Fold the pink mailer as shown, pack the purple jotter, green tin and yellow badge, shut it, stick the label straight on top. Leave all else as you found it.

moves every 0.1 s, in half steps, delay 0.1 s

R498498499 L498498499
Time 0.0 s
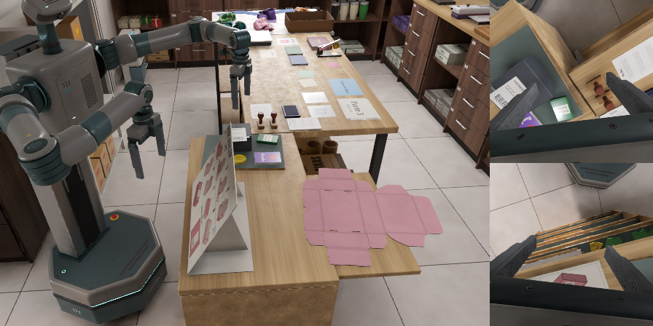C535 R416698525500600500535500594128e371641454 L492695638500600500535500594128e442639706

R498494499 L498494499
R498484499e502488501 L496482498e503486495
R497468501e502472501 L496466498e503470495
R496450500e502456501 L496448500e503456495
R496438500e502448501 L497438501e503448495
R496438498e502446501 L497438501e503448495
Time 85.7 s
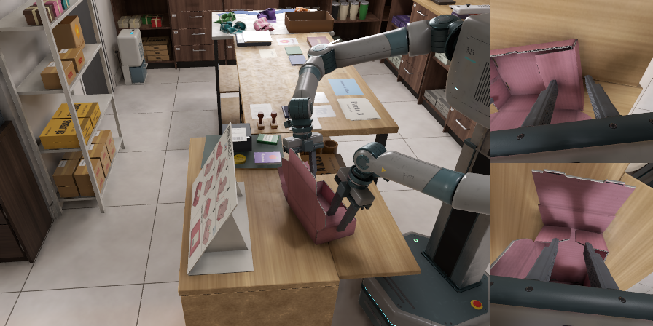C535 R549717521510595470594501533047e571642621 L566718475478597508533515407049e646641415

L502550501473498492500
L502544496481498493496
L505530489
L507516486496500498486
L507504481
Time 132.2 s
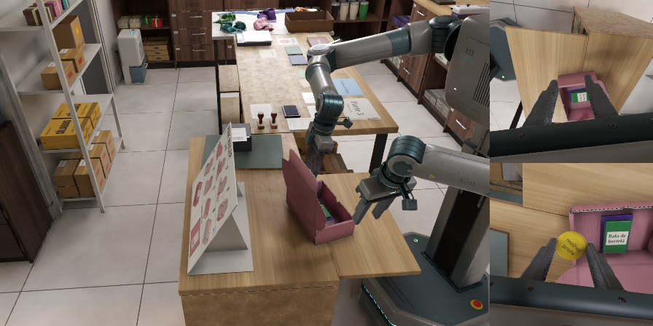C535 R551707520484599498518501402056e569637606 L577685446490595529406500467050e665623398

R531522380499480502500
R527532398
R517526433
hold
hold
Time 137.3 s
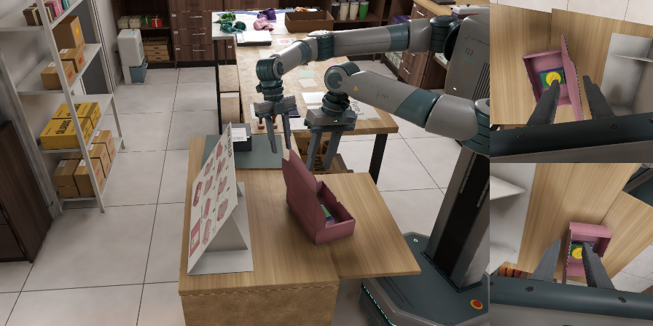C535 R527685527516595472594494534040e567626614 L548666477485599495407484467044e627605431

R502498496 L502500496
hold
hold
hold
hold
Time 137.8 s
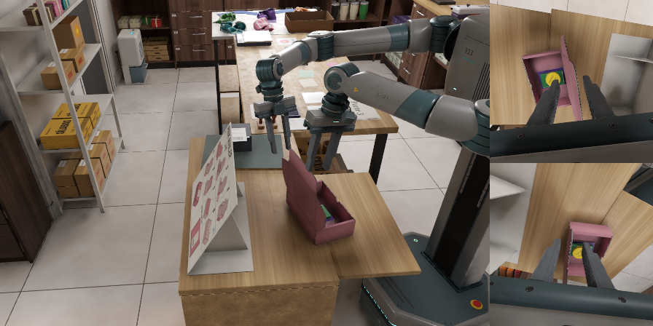C535 R527685526516595473594494534040e567626613 L547666476485599495407485467044e627605431

R508514488499500502500 L498520504
R511530477499500502495 L495544506499498502495
R515544465498498504500e500520471 L489564508
R513546464498498504495 L488568507498498504495
R513534473 L491548505
R509518486499500502495 L498526504499500502495e497512505
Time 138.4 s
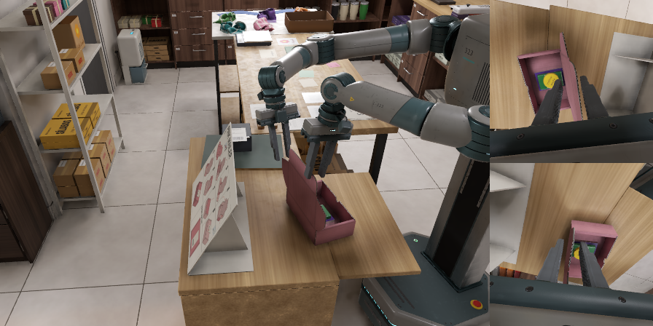C535 R528691522515595472594495534030e567628611 L546675477485599494407484466034e626610432

hold
R504498500500500500495 L504498502500500500497
R502496501
R502498501500500500495 L503498499500500500495
hold
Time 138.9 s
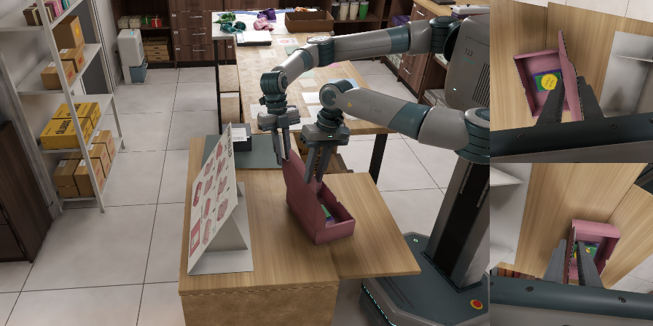C535 R529693520514595472594496534020e567630610 L545678478484599494407483466026e626611432

R503498499500500500495 L503498499500500500495
hold
R503496499500500500497 L504498502500500500495
hold
R502498501500500500497 L502498501500500500497
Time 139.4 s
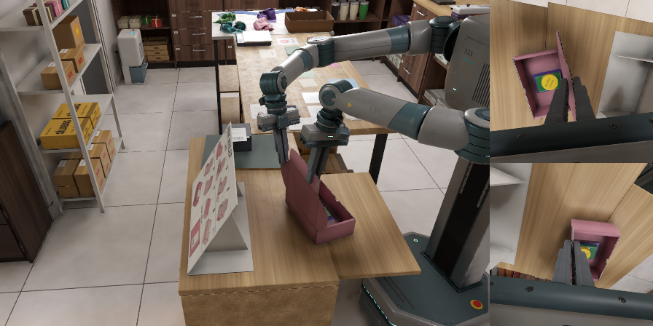C535 R529693520515595472594496534004e567630610 L545678478484599494407483466011e626611432

hold
R504498502 L503498499500500500497
hold
L504498500499500506500
R504498502500500500505 L507500499491500524500
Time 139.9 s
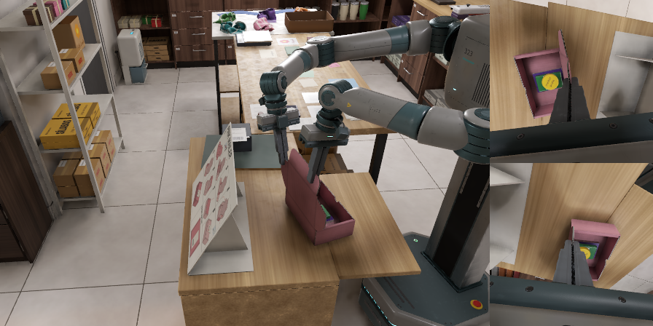C535 R529693520514595472594496534002e567630610 L545678478485599494407484466002e625611433

L513502502482500547500
L516504503475500566500
L518506504474500574500
R502498501 L516508503473500576500
L513510504473502576500
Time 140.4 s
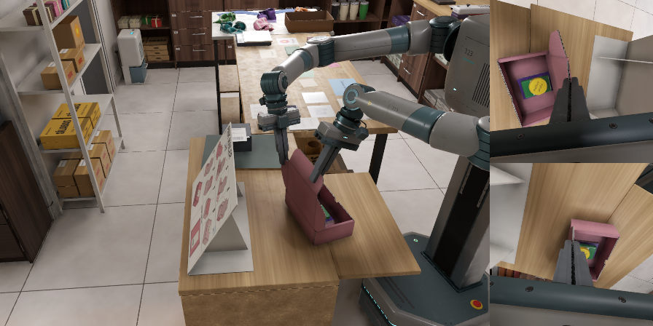C535 R529693520514595472594497535002e567630610 L547679478456588483417452470002e631612425

L512512503473502576500
L512514503474500574500
L512514503474500574500
L509516504474500574500e498598523
L507516503474500574500e497602534
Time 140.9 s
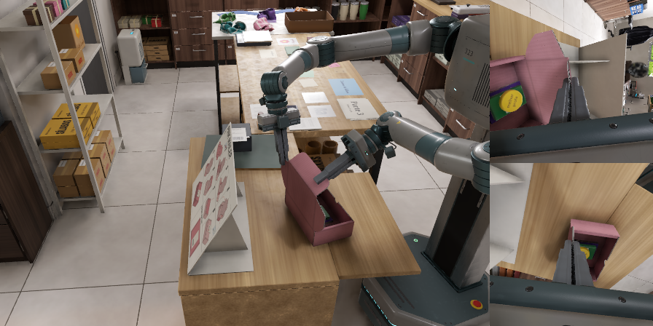C535 R529693520514595472594497535002e567630610 L549681479418548470455412483002e634627423

L507516503475500570500e494594539
L507512503480500550500
L507506499491500524512
L509496486506498483500
L516488468517498450511
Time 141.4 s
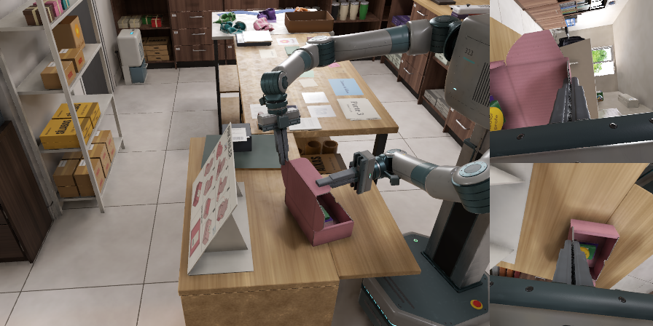C535 R529693520514595472594497535002e567630610 L549684479406504466496400498011e633644429

L522482444526498428500e551418416
L530480428528500418508e573424404
L530480414532502415500e583444409
L528480409532502415506e579464423
L517490422540506417500e559470446
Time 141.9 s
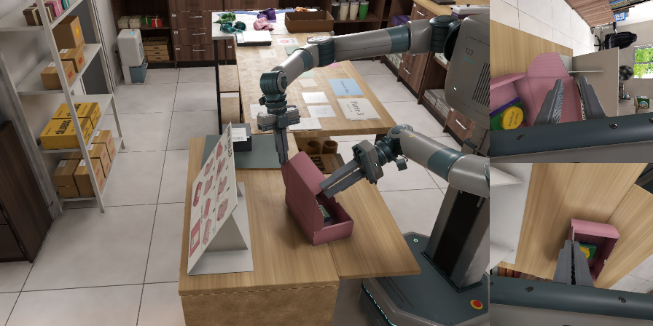C535 R529693520514595471594496534002e568630610 L553681468419549468453413484030e643631414

L509502444549510421500
L500512467559512424500
L495516478563512428503
L495514482563512433500
L494512484560510440500
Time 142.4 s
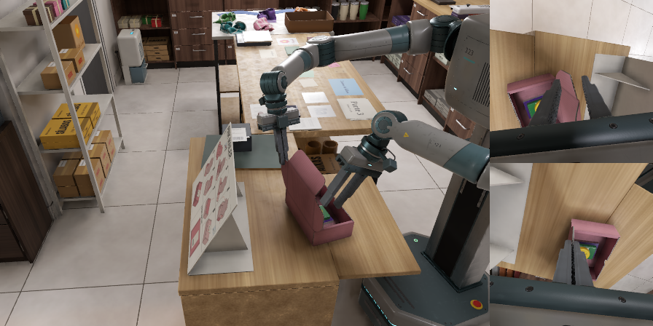C535 R529693520514595471594496534002e567630610 L554682455459591496415460466039e651625407

L496514489553510445500
L496524503538508463500
L495534520521504479495
R504498502502500501500 L494544531
L494548535501500498495
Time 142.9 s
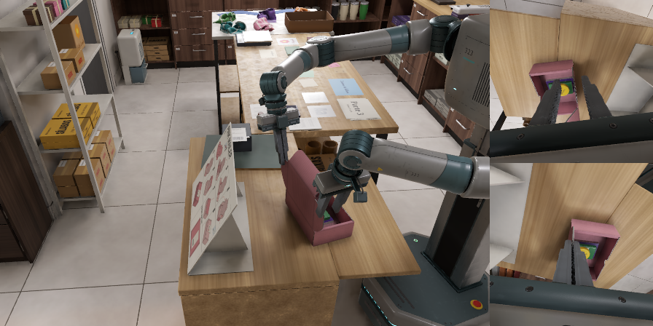C535 R529693520514595471594496534002e567630610 L553687454492595530406503466034e642627415

L496536527
L499520515499500502495
L500506504
L502500501499500502495
hold
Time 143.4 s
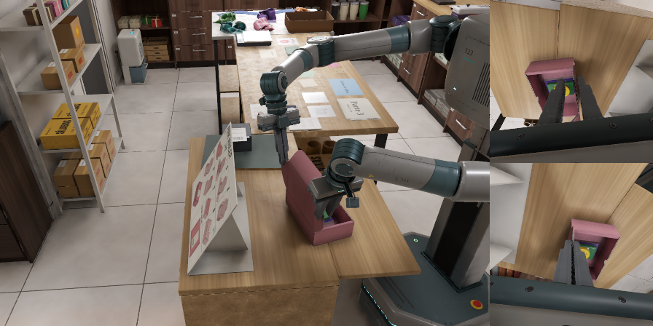C535 R529693520514595471594496534002e567630610 L551694458493595531406504466024e640631418

L502498501500500500495
hold
L502496501500500500496
hold
L504496502500500500497
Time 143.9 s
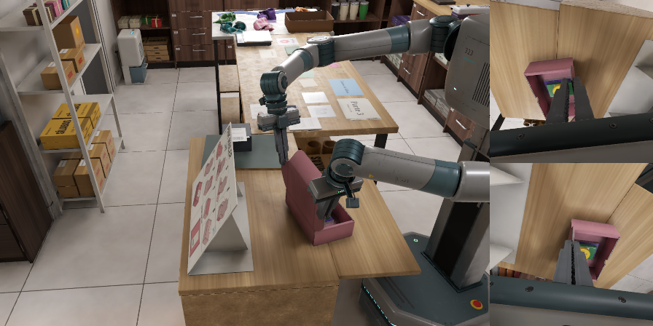C535 R529693520514595471594496534002e567630610 L551694458493595531406504466010e640631418

hold
L504498502500500500497
hold
R504498502502504501500 L504498502500496500500
R509498504502524501500 L509498504498476499500
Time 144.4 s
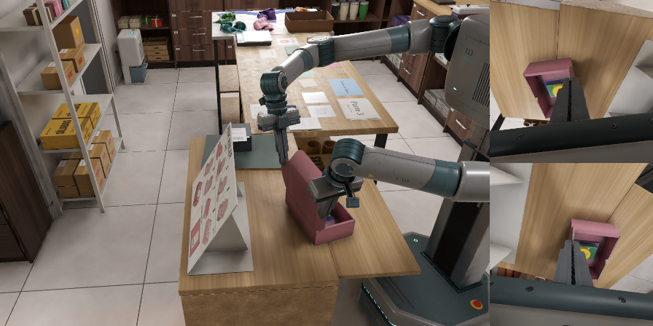C535 R529693520514595472594496534002e567629610 L551693458493595530406504466002e640631418

R517498506504552502500 L516498508498448499500e522498477
R524498505504574502500 L521498512496426498505e533494469
R530498503504586502500 L524498516496414498500
R531498499504590502500 L524498520496410500500
R532498498501592503500 L522498524496408503500
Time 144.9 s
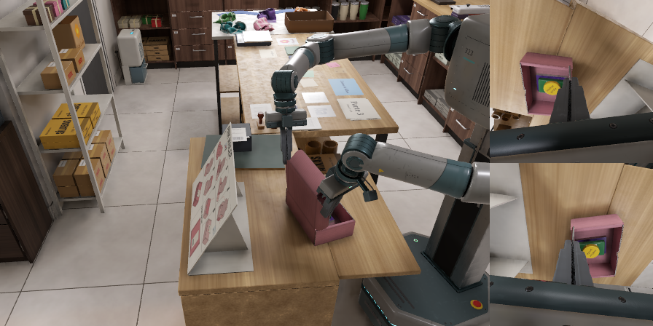C535 R532693521503595470600497501002e568630617 L554693460483595525423503436002e645630413

R536500495498592508500 L525500527497408507500
R540502495493592514500 L527502531498410514500
R541504493489590519500e502512496 L528506533497412521500
R542506491486588520500 L527506533500414524500
R538510489481582522500 L525510532502416528500
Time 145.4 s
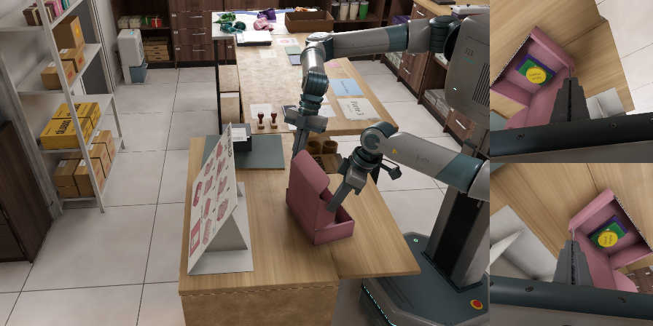C535 R539693520477594474580503440002e569630621 L558694465466594505476497403002e649631410

R538514489477578525500 L523514531502422532500
R538520494474564532500 L526518530501434540500
R538524498470552539500 L529524527499448548500
R539532506469534545500 L533530523494466555500e516582517
R540538508471520552500 L535536519489480561500e530590512
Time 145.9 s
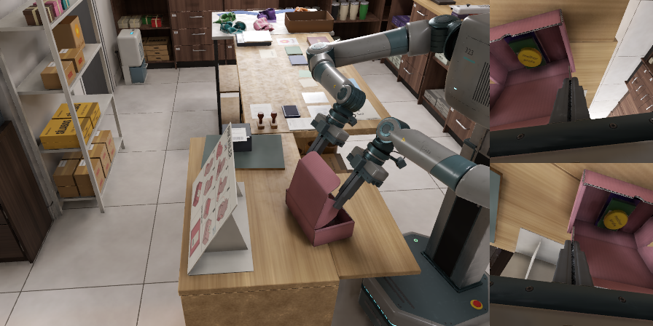C535 R546696518447582479540503408002e570640616 L563697471446582482529498404002e648642414

R537544511472508560500 L535542515483490563500e537596515
R536550513473504565500e540600504 L533546514479496567500e544604519
R532554513477500567500 L531550510476500568500e547606527
R527556513479498567500 L527552508474502568500e547604531
R522544510484498552500 L521540508479502552500
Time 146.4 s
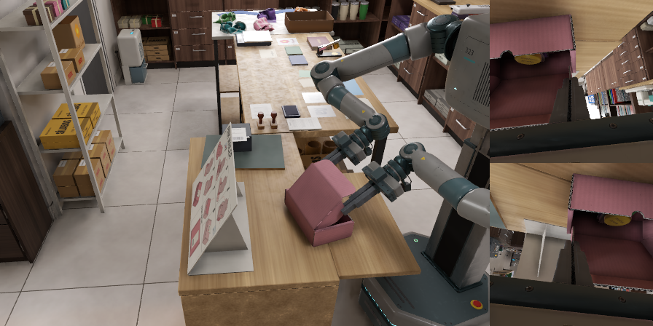C535 R553705519417548471532498405002e577659616 L569706474418549469537502407002e655661417

hold
R506512505497500512500
R503504504
hold
hold
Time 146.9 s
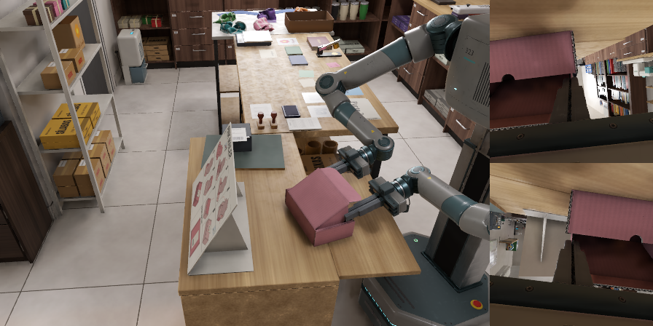C535 R555711520409526467533498406002e582669615 L572711475410526466535502406002e659672421

hold
hold
L502496501
hold
L503496504
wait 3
R502500501500500500490 L502496501500500500490
L504496502500500500514
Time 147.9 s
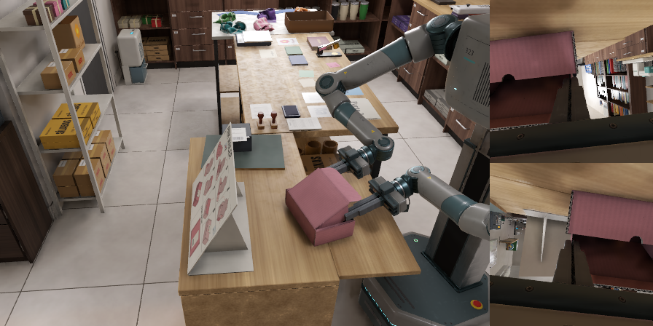C535 R555711520409526468533498406002e582669615 L572711475410526466536502407002e659672421

L509494504
L519494507
L540488515
L558480517496502498500e513504495
L568470497482510491500e519476469
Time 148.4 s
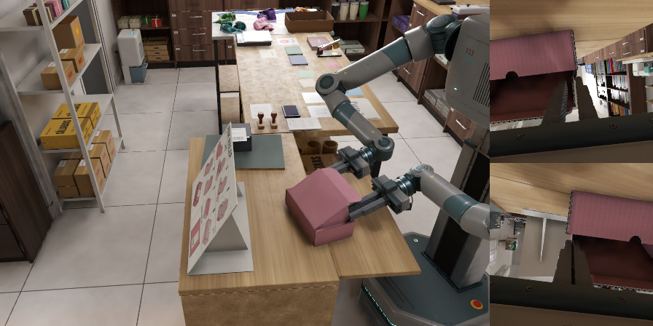C535 R555711520409525467533498406002e582669615 L575710476410526466535502407016e660672421

L565462471463520480500e521438441
L550452455440532467500e512398424
L538442458422542454503e498372426
L521432475411548449500e471354444
L507428495406550446508e447348468
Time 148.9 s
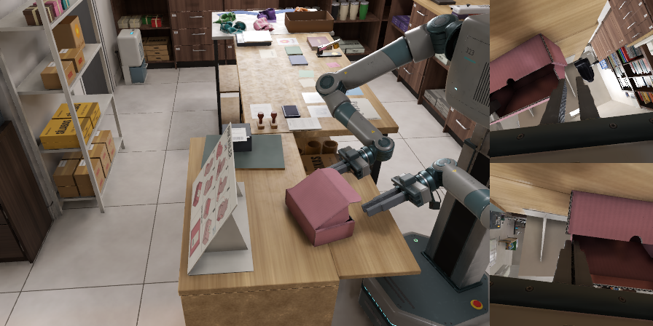C535 R555711520409525467533499406002e582669615 L586701471410533473514465407019e663660411

L492430516404550445500e419348499
L482438533403550443509e395344530
L472456549403550443500e378356566
L466474561407548444509e369366593
L457490577428536457500
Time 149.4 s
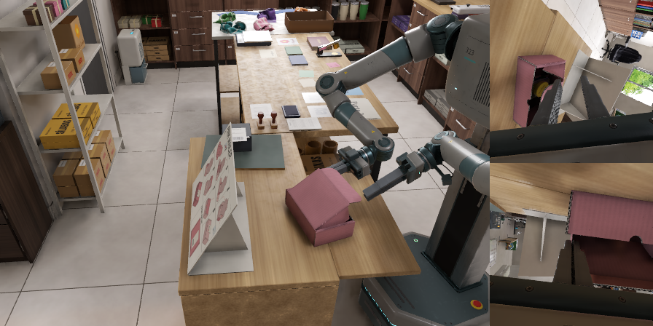C535 R555711520409525467533499406002e582669615 L584689475417551476464420452045e648630410

L452502586454524471507
L461520568477512487500
R502500501500500500514 L477532540
R509498504 L491530514
R520494505 L499518502500500500500
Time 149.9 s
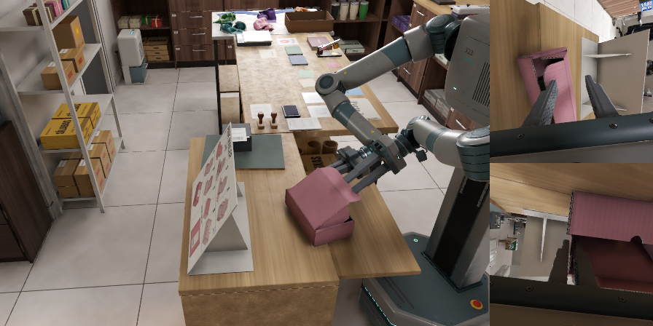C535 R555711521409525467534498406016e582669615 L576692488422557473446418481052e629621428

R542486514
R557480525501498498500e504506511
R537470553506486496500e490466562
R501462576514470493494e477412622
R459458576522454491500e470358665
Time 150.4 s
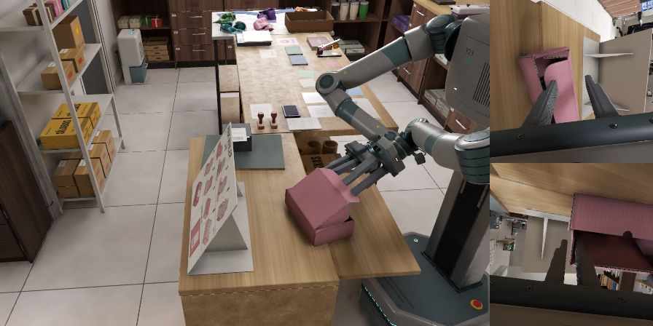C535 R562708526411527464537500407016e582669618 L576694488422557473446418481052e628623429

R437460563528442489500e478326671
R424466534531436486500e486314646
R419474508532432484500e492320605
R414478485533432482490e488328557
R413480469533430482500e480332508
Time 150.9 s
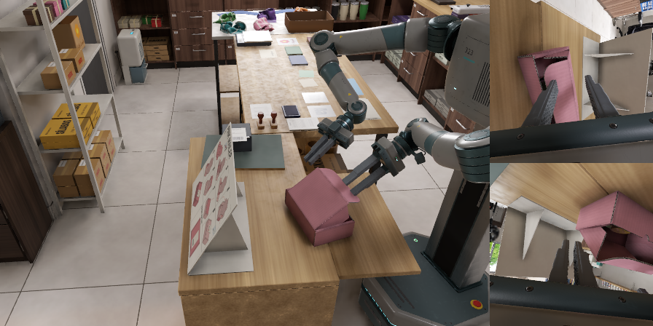C535 R549702534433543439571512431000e578638648 L576694488423557472446418481052e628623429

R413480460533430482500e471330459 Le502500496
R419484448533428482500e460330399 Le497490501
R428490432535428483500
R445498416535426483500
R463506405536426484500e468418279
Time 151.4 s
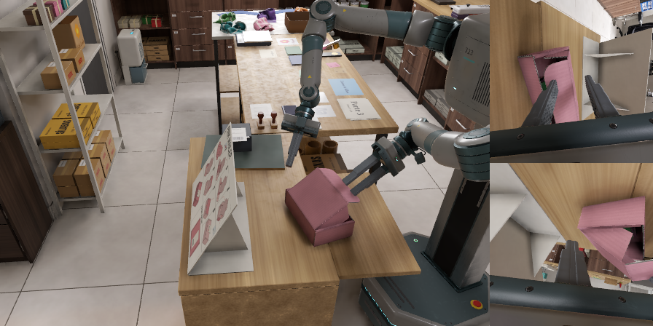C535 R532700524474564428596513477000e572606639 L576694488423557472446418481052e628622429

R482514398536426484500e478482286
R497524399536434486500e486538307
R506534399532442489500e492586326
R516544397522458491500e502608352
R527554393513476495500e508614382 Le502500496
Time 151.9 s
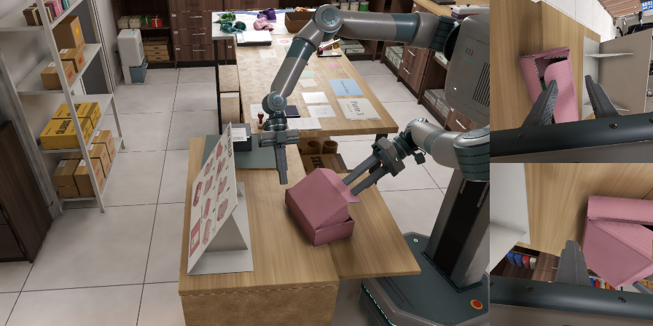C535 R529705503514580441596503527000e567601600 L576694488423557473446418481052e628621430

R540564393e514610411
R551570398e516604430
R551556425 L498504499
R548534461 L494512499
R534512490 L487520496
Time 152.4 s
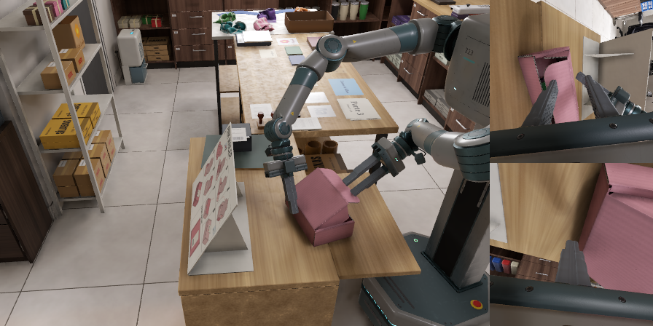C535 R537717484520582446594500534000e570621581 L575694488423557473446418481052e628622430

L483526494
L479524492
L476520491500500500500
L469518490502500492500
L466520488506500483500
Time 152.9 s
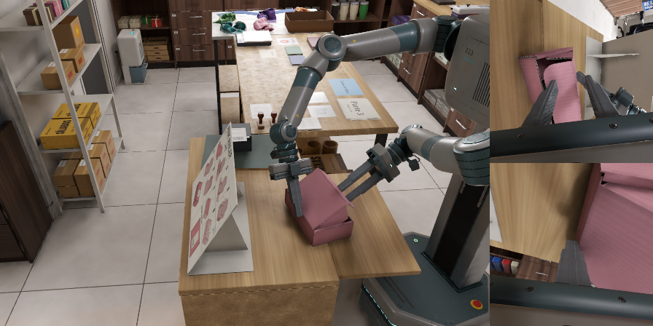C535 R540718483518582446594501533000e569620582 L572699487423558473446418481052e628624429

L466530488512500466500
L472538489517500450500
L481540493521500437500e505446489
L490538497525500430500
L499532502526498426500
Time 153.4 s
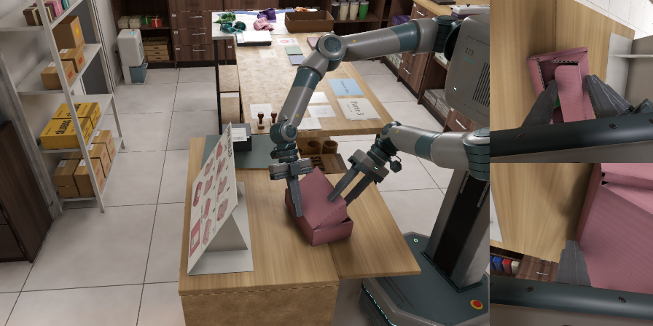C535 R539718483518582446594501533000e569620582 L566707484444580479424440474052e630618426

L504524506529498425503
L505516507524498441500
hold
L502504505508500484497
L500504504
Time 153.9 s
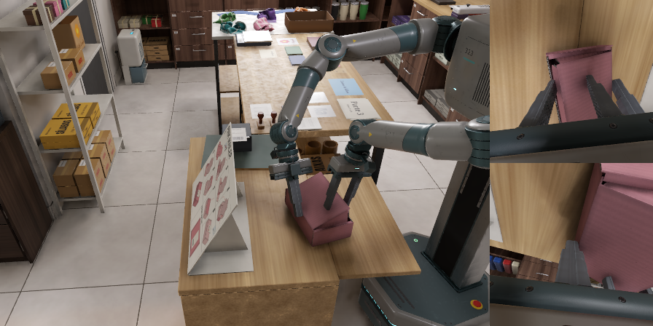C535 R539718483518582446595501533000e569620582 L567710485481598492408479467056e629612428

hold
hold
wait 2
L502506505507502486500
R502492505 L505508507511502472511
R487470523 L515508510513502468500
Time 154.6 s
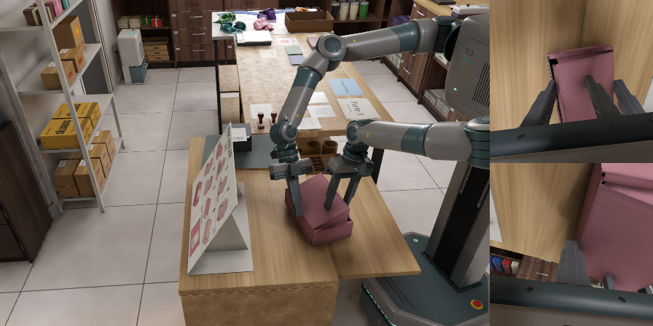C535 R539718483518582446594501533000e569620582 L567710485485599494407484467060e629612428

R468444544 L523508513511502472519
R457422566 L525514512
R463416578500500500500 L518522509
R471416588502502505500 L513532506e493518510
R484422594505502513500 L507536503e492522512
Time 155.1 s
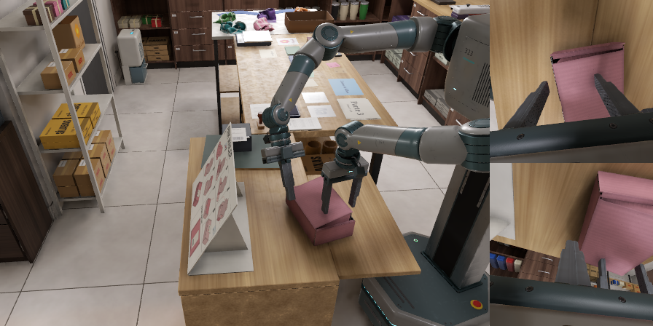C535 R533707494518582446594501533000e568614590 L570713486499600500405499468085e627615430

R496426600508504524500e502406598 L505526503
R506430603513504533510e510404604 L504510502
R514434604515506538507e518404602 L498474504501496498500
R521440605515506538503e527402593 L493442505501488498500
R525448605515506538500e531408579 L480428508500466500500
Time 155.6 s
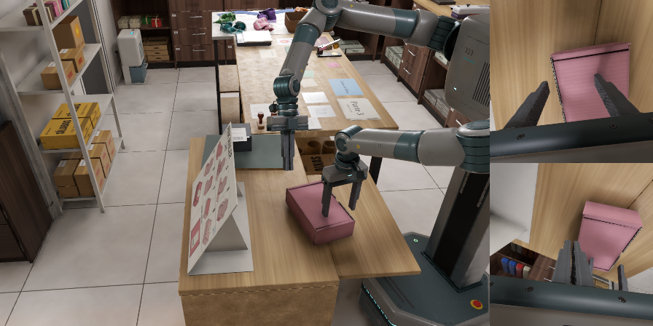C535 R532693514500587452594517530004e568594610 L570715487500600500406500467085e627617431

R530458603514506536508e533416569 L475434510501444503497
R532470591511504532500e531428550 L472454511501436503500
R531480575509504527500e527440531 L472470511501442503500
R530488563509502522500e519470535 L475478510502450501500
R530492554509502518508e505534573 L474482508501452503491
